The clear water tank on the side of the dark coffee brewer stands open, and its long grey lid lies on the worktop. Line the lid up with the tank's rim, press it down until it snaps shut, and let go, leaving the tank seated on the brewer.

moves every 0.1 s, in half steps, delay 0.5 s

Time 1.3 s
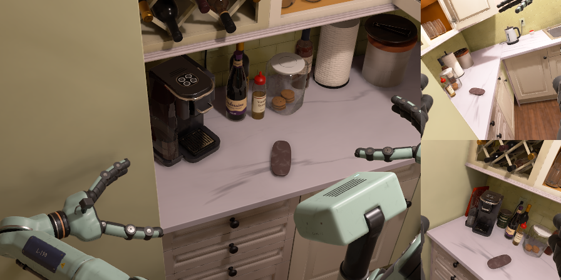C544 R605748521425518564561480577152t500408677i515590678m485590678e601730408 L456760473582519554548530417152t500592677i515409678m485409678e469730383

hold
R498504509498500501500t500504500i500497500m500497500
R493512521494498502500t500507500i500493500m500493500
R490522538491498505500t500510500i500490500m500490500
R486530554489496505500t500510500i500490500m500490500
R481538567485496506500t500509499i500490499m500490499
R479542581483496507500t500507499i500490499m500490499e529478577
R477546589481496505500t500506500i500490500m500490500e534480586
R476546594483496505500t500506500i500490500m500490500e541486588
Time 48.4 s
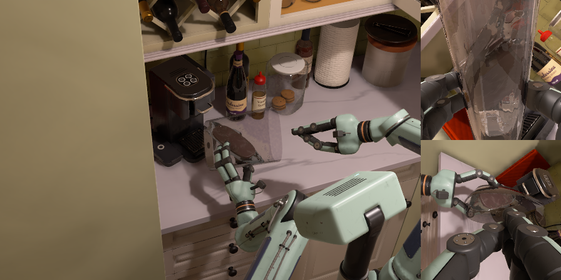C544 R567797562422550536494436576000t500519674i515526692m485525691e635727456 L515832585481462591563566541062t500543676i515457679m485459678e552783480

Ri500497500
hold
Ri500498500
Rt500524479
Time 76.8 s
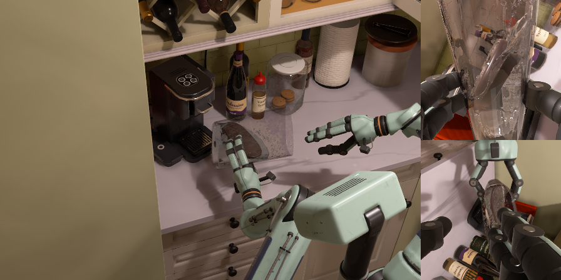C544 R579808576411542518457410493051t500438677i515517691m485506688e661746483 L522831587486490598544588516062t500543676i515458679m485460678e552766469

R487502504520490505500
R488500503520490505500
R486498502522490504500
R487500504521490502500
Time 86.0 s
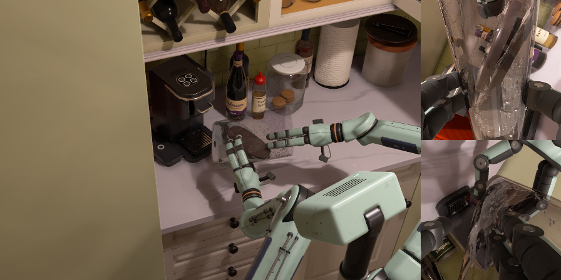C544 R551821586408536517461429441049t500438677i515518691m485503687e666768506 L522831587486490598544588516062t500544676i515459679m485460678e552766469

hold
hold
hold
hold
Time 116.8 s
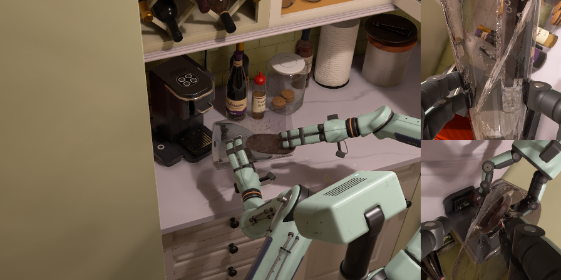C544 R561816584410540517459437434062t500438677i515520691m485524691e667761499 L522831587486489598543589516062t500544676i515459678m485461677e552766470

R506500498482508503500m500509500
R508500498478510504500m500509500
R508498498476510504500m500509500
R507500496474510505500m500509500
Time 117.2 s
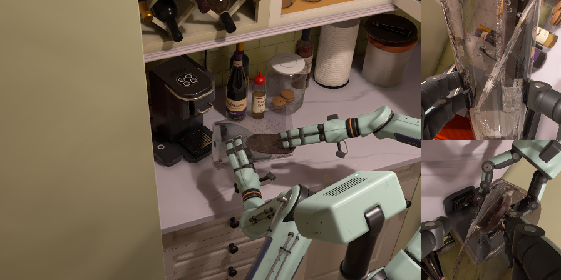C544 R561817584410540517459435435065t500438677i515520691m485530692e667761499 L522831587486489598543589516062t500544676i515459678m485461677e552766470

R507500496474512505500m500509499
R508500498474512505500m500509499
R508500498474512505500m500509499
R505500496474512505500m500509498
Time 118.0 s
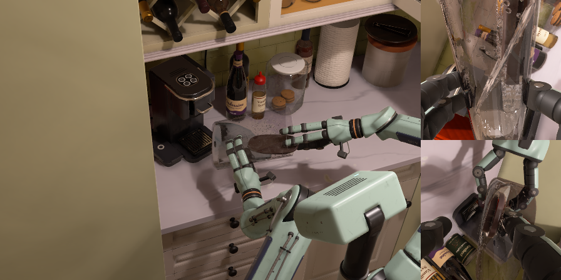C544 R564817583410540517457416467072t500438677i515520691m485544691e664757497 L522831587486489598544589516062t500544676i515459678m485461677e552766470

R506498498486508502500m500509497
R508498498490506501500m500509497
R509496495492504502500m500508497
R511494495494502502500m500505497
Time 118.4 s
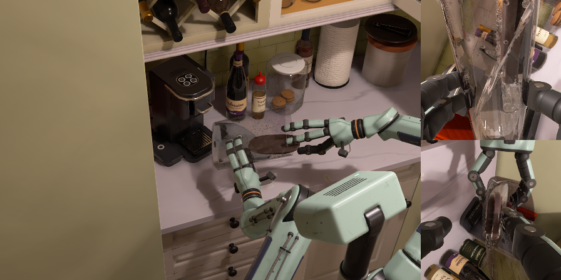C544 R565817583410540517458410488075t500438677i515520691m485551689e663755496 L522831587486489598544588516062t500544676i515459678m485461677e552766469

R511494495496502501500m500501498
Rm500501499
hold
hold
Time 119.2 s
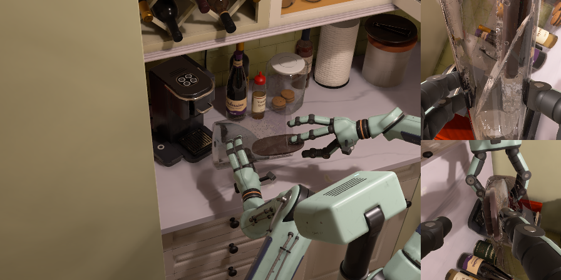C544 R568816582410540517460408503080t500438677i515520691m485561684e662753494 L522831587486489598544589516062t500544676i515459678m485461677e552766470

Rt500520500
Rt500522502
Rt500525499
Rt500523498
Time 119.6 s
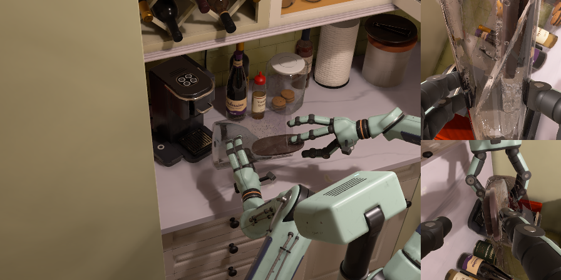C544 R568816582410540517460408502080t500438677i515520691m485561684e662753494 L522831587486489598544589516062t500544676i515459678m485461677e552766470

Rt500523497
Rt500520497
Rt500519496
Rt500519495
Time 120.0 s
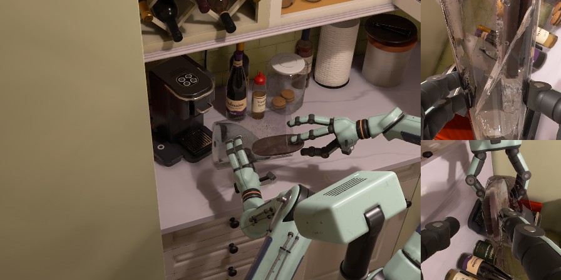C544 R568817582410540517460408502062t500456678i515520691m485561684e662753494 L522831587486489598544589516062t500544676i515459678m485461677e552766470

Rt500518495
Rt500518494
Rt500518494
Rt500519493
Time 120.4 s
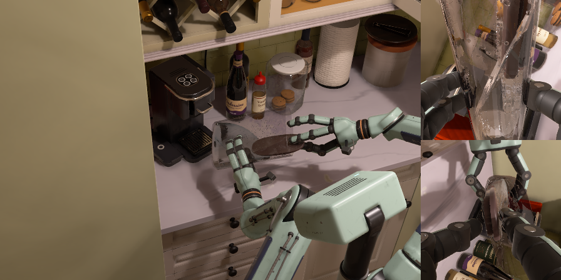C544 R568817582410540517460408502035t500483674i515520691m485561684e662753494 L522831587486489598544589516062t500544676i515459678m485461677e552766470

Rt500519491
Rt500518489
hold
hold
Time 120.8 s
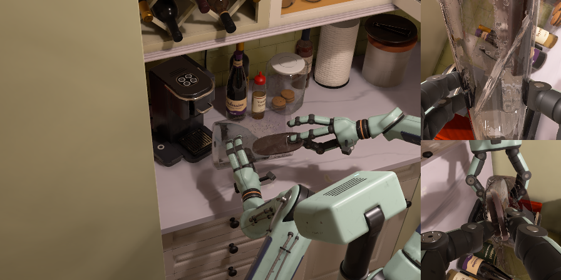C544 R568817582410540517460408502026t500495673i515526692m485561684e662753494 L522831587486489598544588516062t500544676i515459678m485461677e552766470

hold
R504496499502498501500
R508492500505496503500
R510492499507496502500
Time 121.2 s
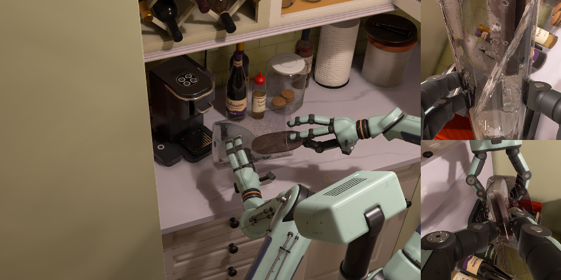C544 R568817582410540517460408502023t500501673i515532692m485561684e662753494 L522831587486490598544588516062t500544676i515459678m485461677e552766470

R510492499507494504500
R510490499507494504500
R511490501507496504500
R508492500507496504500
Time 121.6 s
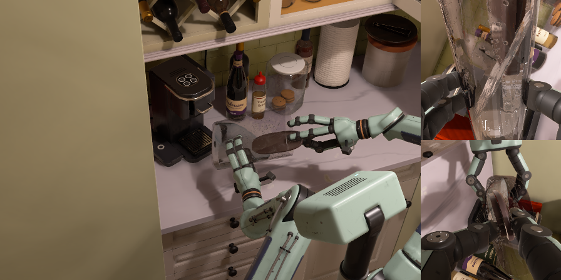C544 R569816582410539517460408501023t500501673i515532692m485561684e662754494 L522831587486490598544588516062t500544676i515459678m485461677e552766470

R508492500507496504500
R508492500507496504500
R506494498505496503500
hold
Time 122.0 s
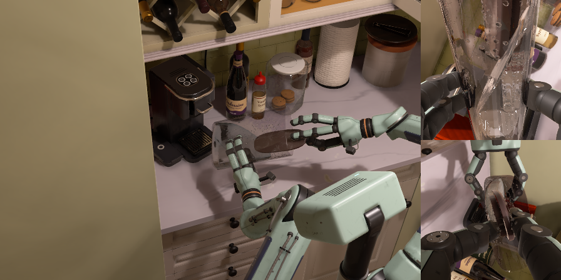C544 R571814583408536515463407495023t500501673i515532692m485561684e665756494 L522831587486490598544588516062t500544676i515459678m485461677e552766470

R499498498502500501500
hold
hold
hold
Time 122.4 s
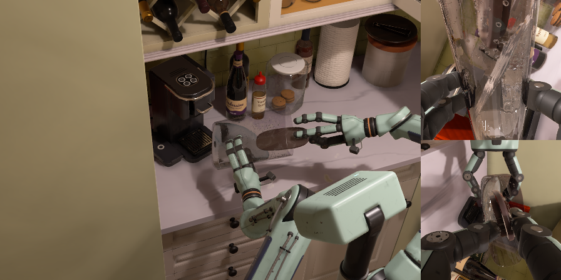C544 R573813583407533515465407489023t500501673i515532692m485561684e667758495 L522831587486490598544588516062t500544676i515459678m485461677e552766470

hold
hold
hold
hold
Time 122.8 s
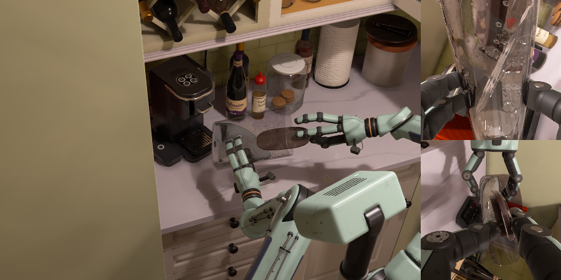C544 R573813583407532515466407487023t500501673i515532692m485561684e667758495 L522831587486490598544588516062t500544676i515459678m485461677e552766470

hold
hold
hold
hold
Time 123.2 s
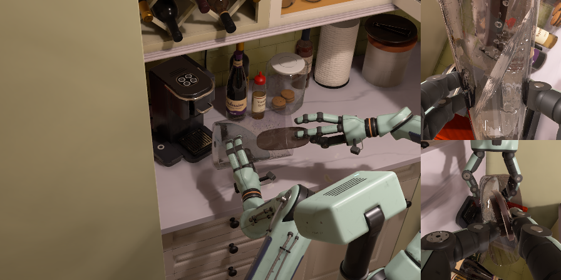C544 R573813583407532515466407488023t500501673i515532692m485561684e667758495 L522831587486490598544588516062t500544676i515459678m485461677e552766470

hold
hold
R510492499502498499500
R521488500504498501500
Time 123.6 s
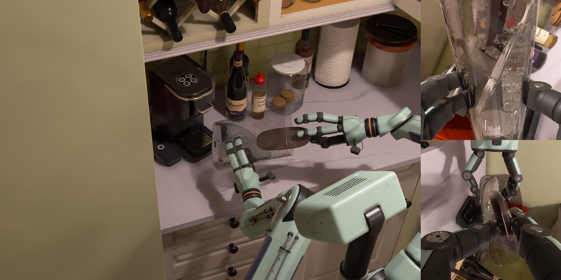C544 R573813583407532515466407488023t500501673i515532692m485561684e667758495 L522831587486490598544588516062t500544676i515459678m485461677e552766470

R530482502507496502500
R536480503509496502500
R538478502511496501500
R540478501511496501500
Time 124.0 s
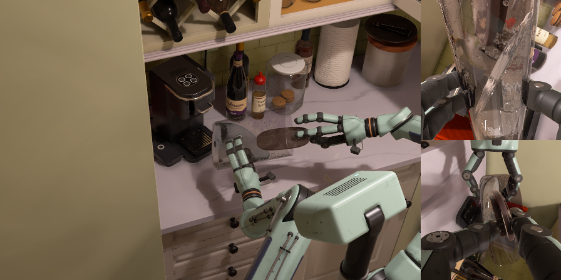C544 R573813583407532515466407487023t500501673i515532692m485561684e667758494 L522831587486490598544588516062t500544676i515459678m485461677e552766470

R540478501511496501500
R540478503511496501500
R540478501511496501500
R540476503509494502500
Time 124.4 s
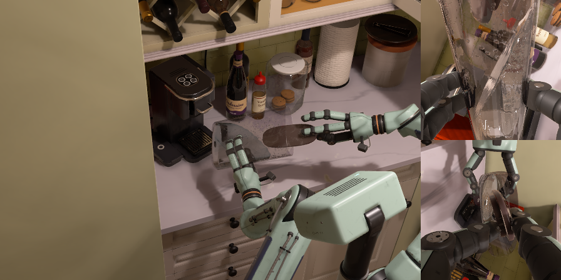C544 R580809584406531514467408481023t500501673i515532692m485561684e669758492 L522831587486490598544588516062t500544676i515459678m485461677e552766470

R541476505509494504500
R541476507508496506500
R543476507508496506500
R541474505508496506500
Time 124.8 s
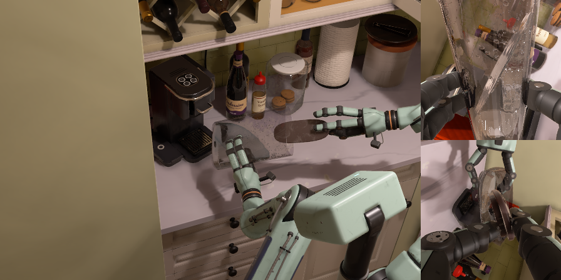C544 R589805584406530514468409473023t500501673i515532692m485561684e671759490 L522831587486490598544588516062t500544676i515459678m485461677e552766470

R536478504508496506500
R531480506505496505500
R524484504505496503500
R515488502505498503500
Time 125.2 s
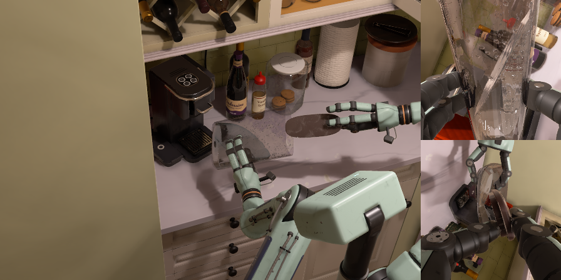C544 R598800586404526513471410466023t500501673i515532692m485561684e674763490 L522831587486490598544588516062t500544676i515459678m485461677e552766470

R508494500
R504498499501500502500
hold
hold
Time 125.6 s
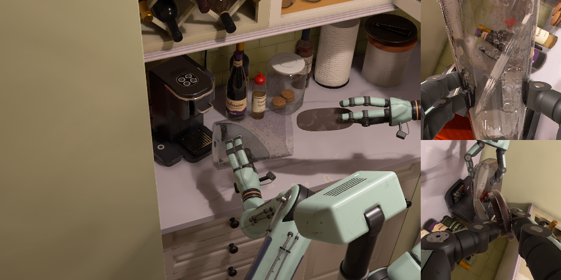C544 R605795587403523511475411461023t500501673i515532692m485561684e676766492 L522831587486490598544588516062t500544676i515459678m485461677e552766470

hold
hold
R497504497497502503500 L495494497501498498500
R497512497495504505500 L492494494503498495500
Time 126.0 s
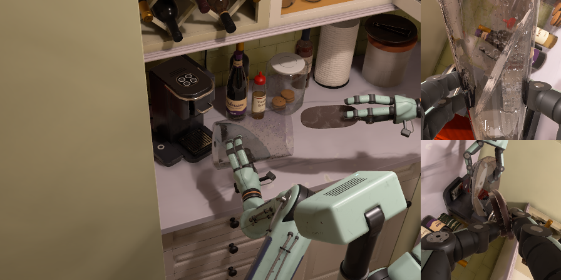C544 R607794587403521511476412459023t500501673i515532692m485561684e677767492 L522831587486490598544588516062t500544676i515459678m485461677e552766470

R496520495491506507500 L492494492502498493500
R494526493490508509500 L492494492502496493500
R492532494488510510500 L489494491504496491500
R492536492485512512500 L487494491504496491500
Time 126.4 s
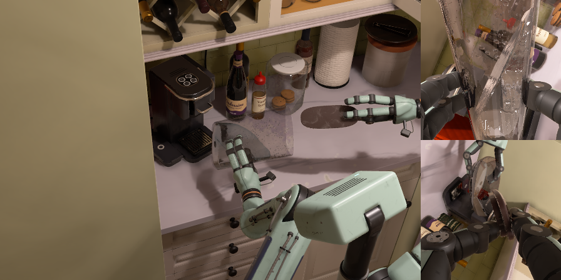C544 R607794587403521511476412460023t500501673i515532692m485561684e677767492 L522831587486490598544588516062t500544676i515459678m485461677e552766470

R492540492483512513500 L485494490503496489500
R489540491485512514500 L485494490503496489500
R489540491485514514500 L486494487503496489500
R489540491483514513500 L486494487503494487500e498492492
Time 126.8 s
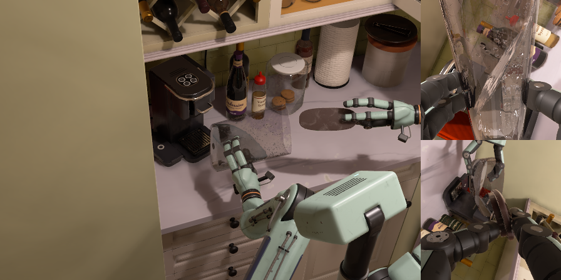C544 R605799587402516514480408467023t500501673i515532692m485561684e679768490 L520830585483490598549585517062t500544676i515459678m485461677e551765469

R492540492483512513500 L484494486504494484500e498490492
R492540492483512515500 L482494486504494484500e495490495
R492540492483514515500e513514494 L479494485504494484500e490486494
R489540491483514513500 L479492485503492482500e488486495
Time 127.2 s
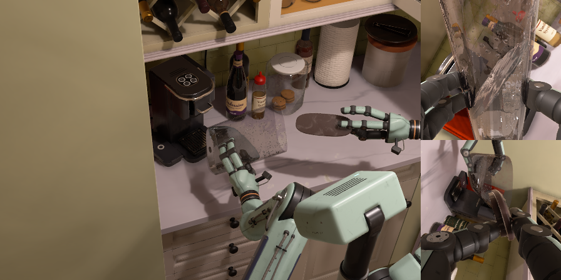C544 R603808586403509522487403480023t500501673i515532692m485561684e683771487 L517830583479491597556580520062t500544676i515459678m485461677e549763469

R489538491483512513500 L479492483503492482500e488484493
R489540491483512513500 L479494483505492480500e488484493
R492540492483512515500 L478494481505492480500e485484492
R489538491483512515500 L476492482505492480500e485482492
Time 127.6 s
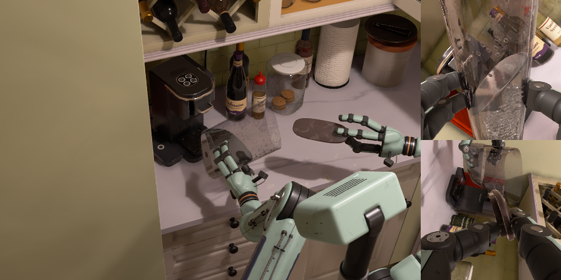C544 R601817584405502530496400493023t500501673i515532692m485561684e686775486 L513830580474493596565573523062t500544676i515459678m485461677e547760467

R489540491483514513500 L474492482505492480500e485482492
R489540491485514512500 L475494484505494480500e483482492
R489542491485512512500 L473496485503492481500e481482493
R490542492483512513500 L471496485503492481500e479482493
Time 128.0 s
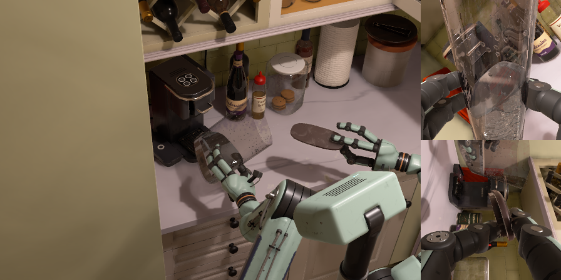C544 R599825583408497539506400506023t500501672i515532692m485561684e689780485 L508830577467496594574562528062t500544676i515459679m485461677e544756466

R492548492485512512500 L470498488503492481500e478486496
R492556492489510511500 L468500490503492482500e477488498
R495556495492506508500 L467500493503492482500e477488498
R497554497495504504500 L465500493503492482500e475488499
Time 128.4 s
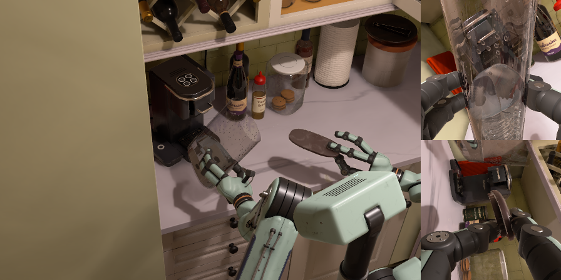C544 R597834582413493549518403517023t500501672i515532692m485561684e693788485 L503830573462500592581548533062t500544676i515459679m485460677e539752464

R499550498 L461504494502490483500e473490501
R499548498 L464504496502492483500e474492503
R499548498e508556500 L465504499502492485500e474492503
R500546500e512566490 L466504499502492485500e476494503
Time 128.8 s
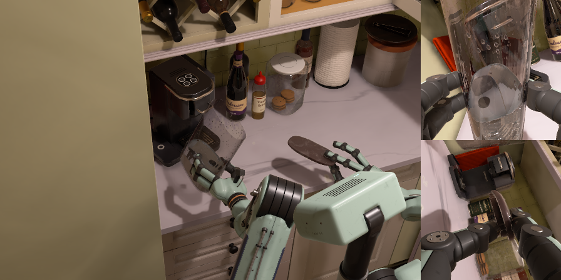C544 R595844581417491556527407524023t500501672i515532692m485561684e696798485 L497830571457505590585537538062t500544676i515459679m485460677e535750464

R502542499e511568487 L468504496501492487500e478494502
R501538498e508562485 L470502498501494487500e477494500
R501530498e505548488 L472502497501494489500e480494501
R499520498e504534491 L474502497501496489500e480496501
